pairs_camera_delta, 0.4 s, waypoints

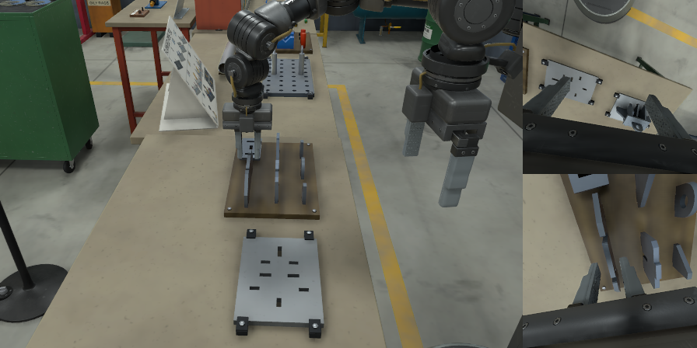R -31 -51 1069, 0 84 54, 100 2 -3, 30. L 218 -5 580, 0 84 54, 10 54 -84, 110. Camera 1482, 0 -84 -54

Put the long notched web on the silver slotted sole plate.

R: position x=+0 y=+35 z=+22 | L: position x=+0 y=+0 z=+0 rotation rx=+0.0 ry=-0.1 rz=+0.0
